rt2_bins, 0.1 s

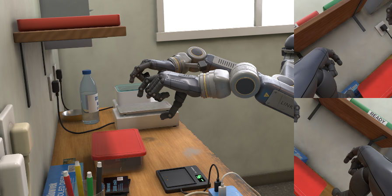R 743 -40 184, 67 23 -71, 67 23 71, 44, tips 15 7 119, 15 87 120, 6 43 74, -10 40 66, -22 39 60. L 755 189 184, 64 -30 -71, -64 30 -71, 43, tips 15 -7 119, 15 -87 120, 6 -44 74, -10 -40 66, -21 -39 60. Camera 926 1058 409, -18 -96 -23, -98 19 -5

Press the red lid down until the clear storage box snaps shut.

0 128 128 128 128 128 128 140 128 128 128 128 128 128 128 128 128 128 128 128 128 128 128 129 128 128 128 128 128 140 128 128 128 128 128 128 128 128 128 128 128 128 128 128 128
